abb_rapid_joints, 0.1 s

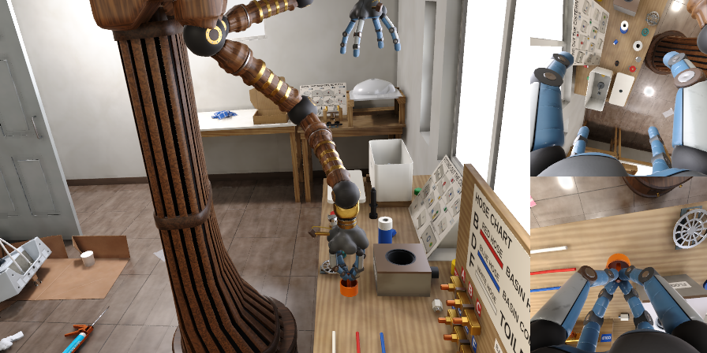R joints -32 51 123 96 137 69 70, 452 -466 125, 1 0 -100, 91 42 0, 7, tips 0 -14 178, 13 0 179, 0 13 179, -13 0 179. L joints 31 100 -80 98 -79 97 -61, 674 56 755, 2 -2 -100, -65 -76 0, 195, tips 0 110 179, 110 0 179, 0 -110 179, -110 0 179. Torso joints 656. Base. Camera 200 -1575 952, 2 92 -38, 99 -6 -10
T_ROB_R: MoveAbsJ [-32.3,50.6,122.6,95.7,136.6,69.2,70.5], vmax, fine, tool0;
T_ROB_R: g_MoveTo 6.9;
T_ROB_R: Set_thumb [0.0,-13.8,178.4];
T_ROB_R: Set_index [13.1,-0.2,178.7];
T_ROB_R: Set_middle [-0.1,12.6,178.6];
T_ROB_R: Set_ring [-13.1,-0.4,178.9];
T_ROB_L: MoveAbsJ [30.6,100.5,-79.9,98.2,-79.1,96.6,-61.3], vmax, fine, tool0;
T_ROB_L: g_MoveTo 195.4;
T_ROB_L: Set_thumb [0.0,109.8,178.8];
T_ROB_L: Set_index [109.9,0.0,178.8];
T_ROB_L: Set_middle [0.0,-109.9,178.8];
T_ROB_L: Set_ring [-109.9,-0.1,178.8];
Set_torso [656.3];
Set_base [0.0,0.0,0.0];

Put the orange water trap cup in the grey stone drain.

T_ROB_R: MoveAbsJ [-33.4,54.2,120.1,99.3,132.9,72.0,71.9], vmax, fine, tool0;
T_ROB_R: g_MoveTo 0.0;
T_ROB_R: Set_thumb [0.0,-7.4,174.9];
T_ROB_R: Set_index [1.0,-0.1,171.6];
T_ROB_R: Set_middle [0.0,0.6,172.4];
T_ROB_R: Set_ring [-0.8,-0.2,171.7];
T_ROB_L: MoveAbsJ [30.6,100.4,-79.9,98.2,-79.2,96.5,-61.3], vmax, fine, tool0;
Set_base [0.1,0.0,0.0];
